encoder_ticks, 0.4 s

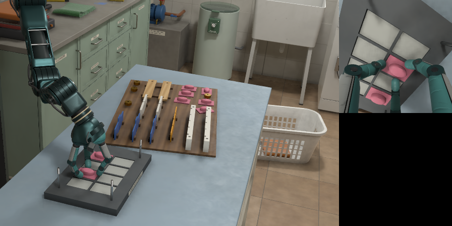R joints 72 46 68 31 -84 134, 314 -533 38, 3 -3 -100, -93 36 -4, 43, tips 0 -31 152, 26 15 153, -25 14 152. Torso joints 626. Base. Camera 374 -1712 800, 12 89 -44, 99 -10 8
2868,2577,2816,2399,1089,3574,43,0,-31,152,26,15,153,-25,14,152,626,0,0,2048

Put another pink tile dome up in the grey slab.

2868,2579,2819,2399,1085,3577,51,0,-33,152,28,16,153,-32,18,153,626,0,0,2048
